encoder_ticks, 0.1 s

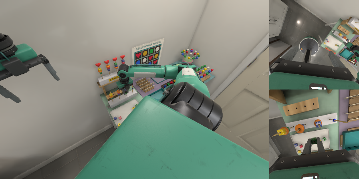R joints 17 67 -31 112 65 -87 54, 463 -436 157, 1 0 -100, -38 -93 0, 20. L joints 111 11 -86 94 -69 96 -95, 498 -58 526, 0 0 -100, 0 -100 0, 110. Torso joints 767. Camera 102 -65 775, 39 -53 -75, -80 -59 0
2241,2810,1698,3321,2784,1058,2663,20,3308,2175,1068,3115,1262,3143,962,110,767

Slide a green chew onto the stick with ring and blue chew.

2294,2823,1719,3292,2828,1012,2614,18,3308,2175,1069,3116,1262,3143,962,110,767
